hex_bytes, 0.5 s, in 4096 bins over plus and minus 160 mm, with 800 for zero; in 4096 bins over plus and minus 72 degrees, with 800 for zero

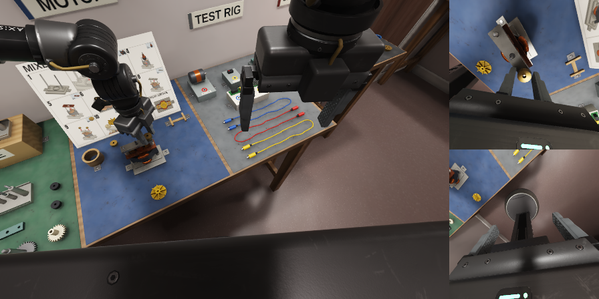R 90 216 186, 0 100 0, 100 0 7, 110. L -246 494 356, 0 100 0, 31 0 95, 33. Base. Camera 620, 0 85 53, 100 0 0

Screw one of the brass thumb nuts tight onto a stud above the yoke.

8008008008008008000007FE7F97FD7FA804176B33800800800
